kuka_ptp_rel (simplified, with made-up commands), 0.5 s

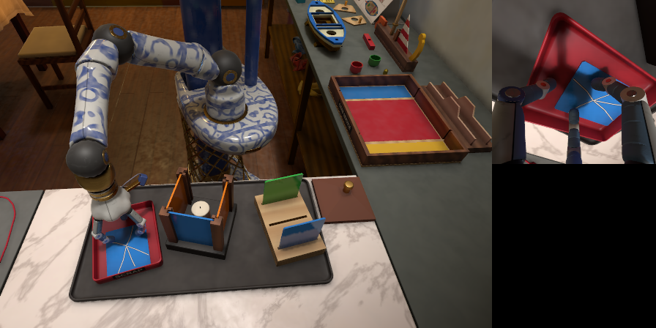R joints -89 -61 -110 86 -58 70 -9, 409 -411 30, 8 -1 -100, 99 -9 8, 59, tips 0 -38 147, 33 19 147, -32 19 147. Torso joints 486. Base. Camera 869 -285 737, -59 27 -76, 39 92 3

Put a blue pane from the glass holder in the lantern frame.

PTP_REL {A1 -0.74, A2 6.27, A3 5.02, A4 -4.28, A5 5.71, A6 8.42, A7 -1.07}
GRIP(28.5)
SET_thumb({thumb_x 0.0, thumb_y 14.8, thumb_z -2.4})
SET_index({index_x -15.9, index_y -8.7, index_z -3.9})
SET_middle({middle_x 15.9, middle_y -9.0, middle_z -3.8})
